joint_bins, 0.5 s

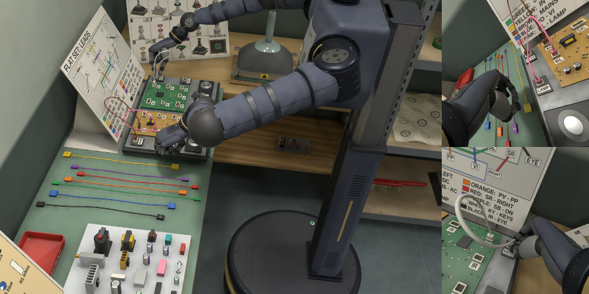R joints 42 56 -62 69 95 -29 2, 606 -369 826, 2 39 -92, 100 -1 2, 0, tips 15 38 125, 16 54 126, 7 45 63, -10 43 56, -22 42 51. L joints 73 26 -116 104 -154 73 -68, 492 83 815, 0 0 -100, -99 -16 0, 0, tips 17 -40 106, 19 -50 107, 7 -43 71, -10 -41 63, -21 -39 57. Torso joints 755. Base. Camera 308 1279 1899, 1 -76 -65, -99 -8 7

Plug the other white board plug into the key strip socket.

128 128 128 128 128 128 128 0 128 128 128 128 128 128 128 128 128 128 128 128 128 128 128 127 127 127 127 127 127 129 1 129 127 128 128 128 128 128 128 124 128 127 124 128 128 125 128 128 128 128
